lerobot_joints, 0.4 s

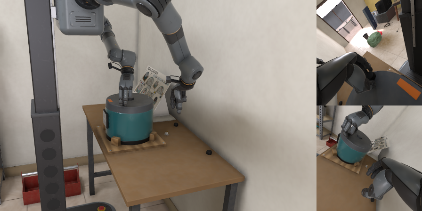R joints 44 82 -82 114 111 -28 -65, 412 -248 268, 1 0 -100, 17 98 0, 42, tips 16 18 124, 26 76 125, 6 76 125, -13 40 66. L joints 34 48 -92 124 45 -40 -21, 239 -12 234, 0 1 -100, 29 96 1, 28, tips 16 -25 123, 26 -70 124, 6 -69 124, -13 -40 66. Torso joints 901. Base. Camera -116 -1300 682, 36 87 -33, 93 -37 5
{"right_j1.pos": 43.8, "right_j2.pos": 82.1, "right_j3.pos": -82.1, "right_j4.pos": 114.2, "right_j5.pos": 111.1, "right_j6.pos": -27.6, "right_j7.pos": -64.7, "right_grip.pos": 44, "right_thumb_x.pos": 16.3, "right_thumb_y.pos": 17.5, "right_thumb_z.pos": 123.9, "right_index_x.pos": 26.2, "right_index_y.pos": 75.9, "right_index_z.pos": 125.0, "right_middle_x.pos": 5.6, "right_middle_y.pos": 76.3, "right_middle_z.pos": 125.2, "right_ring_x.pos": -13.1, "right_ring_y.pos": 40.1, "right_ring_z.pos": 66.4, "left_j1.pos": 33.9, "left_j2.pos": 47.9, "left_j3.pos": -91.6, "left_j4.pos": 124.3, "left_j5.pos": 45.1, "left_j6.pos": -40.3, "left_j7.pos": -21.0, "left_grip.pos": 29, "left_thumb_x.pos": 16.2, "left_thumb_y.pos": -24.8, "left_thumb_z.pos": 123.0, "left_index_x.pos": 25.6, "left_index_y.pos": -69.6, "left_index_z.pos": 124.5, "left_middle_x.pos": 5.6, "left_middle_y.pos": -69.1, "left_middle_z.pos": 124.1, "left_ring_x.pos": -13.1, "left_ring_y.pos": -40.1, "left_ring_z.pos": 66.3, "t1.pos": 901.1, "forward.pos": 0.0, "left.pos": 0.0, "turn_left.pos": 0.0}

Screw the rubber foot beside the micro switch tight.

{"right_j1.pos": 43.8, "right_j2.pos": 81.7, "right_j3.pos": -82.0, "right_j4.pos": 113.7, "right_j5.pos": 111.3, "right_j6.pos": -27.8, "right_j7.pos": -64.9, "right_grip.pos": 44, "right_thumb_x.pos": 16.3, "right_thumb_y.pos": 16.9, "right_thumb_z.pos": 123.9, "right_index_x.pos": 25.8, "right_index_y.pos": 76.5, "right_index_z.pos": 125.0, "right_middle_x.pos": 5.6, "right_middle_y.pos": 76.2, "right_middle_z.pos": 125.3, "right_ring_x.pos": -13.1, "right_ring_y.pos": 40.1, "right_ring_z.pos": 66.5, "left_j1.pos": -2.8, "left_j2.pos": 42.4, "left_j3.pos": -74.0, "left_j4.pos": 123.9, "left_j5.pos": -2.5, "left_j6.pos": -46.6, "left_j7.pos": 17.8, "left_grip.pos": 28, "left_thumb_x.pos": 16.3, "left_thumb_y.pos": -24.7, "left_thumb_z.pos": 123.0, "left_index_x.pos": 25.4, "left_index_y.pos": -68.8, "left_index_z.pos": 124.3, "left_middle_x.pos": 5.6, "left_middle_y.pos": -68.9, "left_middle_z.pos": 124.1, "left_ring_x.pos": -13.3, "left_ring_y.pos": -40.3, "left_ring_z.pos": 65.6, "t1.pos": 902.2, "forward.pos": 0.0, "left.pos": 0.0, "turn_left.pos": 0.0}
